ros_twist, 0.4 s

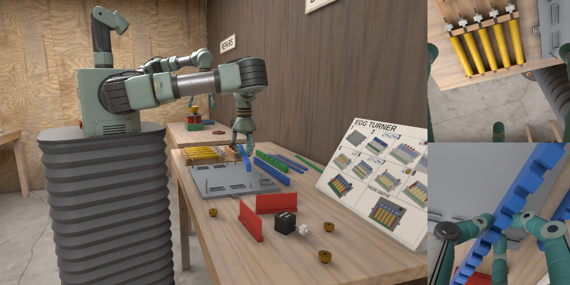R 506 -160 118, 0 -1 -100, 88 -48 0, 21, tips 0 -15 148, 16 11 147, -16 11 147. L 528 221 293, 0 0 -100, 0 -100 0, 142, tips 0 82 147, 71 -41 147, -71 -41 147. Base. Camera -103 -1022 387, 47 86 -21, 88 -48 -2

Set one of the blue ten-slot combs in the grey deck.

right_twist: {linear: {x: -0.001, y: 0.074, z: -0.092}, angular: {x: -0.01, y: 0.00, z: 0.30}}
right_gripper: {position: 0.006}
right_thumb: {thumb_x: 0.000, thumb_y: 0.000, thumb_z: 0.000}
right_index: {index_x: 0.000, index_y: 0.000, index_z: 0.000}
right_middle: {middle_x: 0.000, middle_y: 0.000, middle_z: 0.000}
left_twist: {linear: {x: 0.000, y: 0.002, z: 0.000}, angular: {x: 0.00, y: 0.00, z: 0.00}}
left_gripper: {position: 0.142}
left_thumb: {thumb_x: 0.000, thumb_y: 0.000, thumb_z: 0.000}
left_index: {index_x: 0.000, index_y: 0.000, index_z: 0.000}
left_middle: {middle_x: 0.000, middle_y: 0.000, middle_z: 0.000}
cmd_vel: {linear: {x: 0.000, y: 0.000}, angular: {z: 0.000}}
